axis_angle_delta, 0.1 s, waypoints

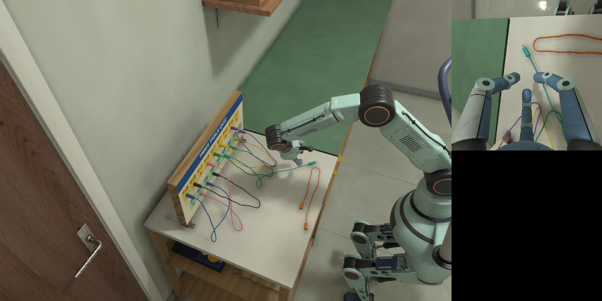R 465 -11 99, -24 -51 -82, 31 76 -57, 28, tips 0 -22 147, 19 11 147, -19 11 146. Base. Camera 259 963 1198, 33 -59 -73, -90 -43 -6

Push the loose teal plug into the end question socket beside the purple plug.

position: -1.8 -1.4 -0.8; rotation: -0.46 0.28 -0.85 17.6; gripper: 2.7; index: 0.1 0.0 0.0; middle: 0.0 0.0 0.0
base: 0.0 0.0 0.0
